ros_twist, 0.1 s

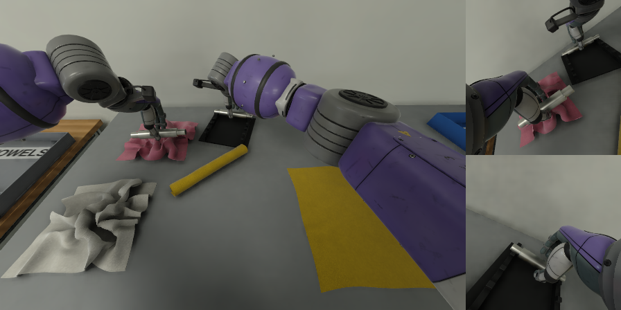R 743 0 907, 13 -3 -99, 96 -25 14, 39, tips 15 20 124, 21 74 125, 4 74 125, -13 75 122. L 554 204 953, 0 0 -100, -100 -1 0, 19, tips 15 -30 124, 21 -64 125, 4 -64 126, -12 -64 122. Base. Head 0 46. Camera 188 0 1239, 70 0 -72, 0 -100 0

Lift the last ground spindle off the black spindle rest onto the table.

right_twist: {linear: {x: 0.007, y: -0.001, z: -0.034}, angular: {x: 0.00, y: 0.00, z: 0.00}}
right_gripper: {position: 0.039}
right_thumb: {thumb_x: 0.000, thumb_y: 0.000, thumb_z: 0.000}
right_index: {index_x: 0.000, index_y: 0.000, index_z: 0.000}
right_middle: {middle_x: 0.000, middle_y: 0.000, middle_z: 0.000}
right_ring: {ring_x: 0.000, ring_y: 0.000, ring_z: 0.000}
left_twist: {linear: {x: 0.000, y: 0.000, z: 0.000}, angular: {x: 0.00, y: 0.00, z: 0.00}}
left_gripper: {position: 0.004}
left_thumb: {thumb_x: 0.000, thumb_y: 0.000, thumb_z: 0.000}
left_index: {index_x: 0.000, index_y: 0.000, index_z: 0.000}
left_middle: {middle_x: 0.000, middle_y: 0.000, middle_z: 0.000}
left_ring: {ring_x: 0.000, ring_y: 0.000, ring_z: 0.000}
cmd_vel: {linear: {x: 0.000, y: 0.000}, angular: {z: 0.00}}
head: {pan: 0.00, tilt: 0.00}
